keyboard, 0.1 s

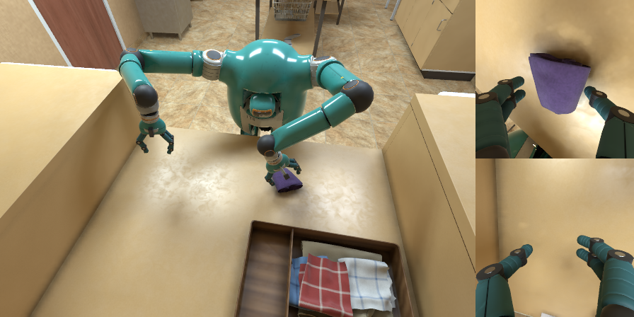R -343 693 639, -12 99 -7, 98 13 13, 69, tips 0 -44 146, 12 43 147, -12 42 147. L 151 824 587, 34 93 12, -88 36 -31, 94, tips 0 56 146, 12 -55 147, -12 -55 147. Base. Camera 878, -4 77 64, 100 5 0

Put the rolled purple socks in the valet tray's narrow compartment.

L> f6
